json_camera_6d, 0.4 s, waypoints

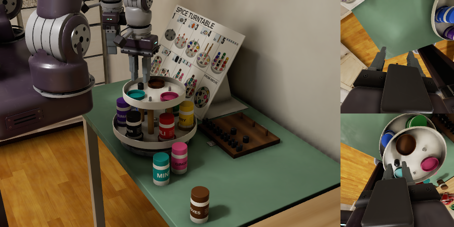R -85 -107 1254, 0 88 48, 94 17 -31, 26. L -184 -221 1441, 0 87 49, -8 48 -87, 60. Base. Camera 704, 0 -88 -48
{"right": {"position": [-0.085, -0.107, 1.254], "rotation": [0.353, -0.451, 0.820, 0.936, 0.174, -0.307], "gripper": 0.026}, "left": {"position": [-0.184, -0.221, 1.441], "rotation": [0.997, 0.039, -0.072, -0.082, 0.484, -0.871], "gripper": 0.060}, "base": [0.000, 0.000, 0.000]}

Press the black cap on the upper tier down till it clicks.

{"right": {"position": [-0.085, -0.107, 1.254], "rotation": [0.353, -0.450, 0.820, 0.935, 0.174, -0.308], "gripper": 0.000}, "left": {"position": [-0.184, -0.221, 1.441], "rotation": [0.996, 0.046, -0.076, -0.089, 0.478, -0.874], "gripper": 0.060}, "base": [0.000, 0.000, 0.000]}
